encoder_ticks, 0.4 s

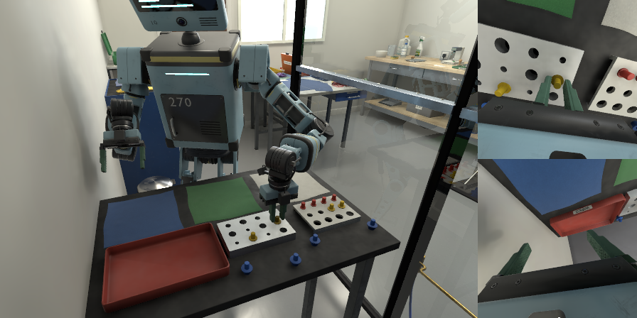R joints 30 13 -22 137 14 -104 14, 433 -141 200, 63 22 -75, -33 94 -1, 110. L joints 40 50 -31 101 55 -98 59, 429 369 51, -1 0 -100, -50 86 0, 24. Torso joints 488. Base. Camera 1164 374 629, -88 -15 -45, -17 99 -2
2395,2191,1802,3609,2205,861,2206,110,2507,2613,1694,3201,2679,933,2721,24,488,0,0,2048

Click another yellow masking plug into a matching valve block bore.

2395,2191,1802,3609,2204,861,2206,110,2471,2692,1752,3251,2741,924,2708,24,488,0,0,2048
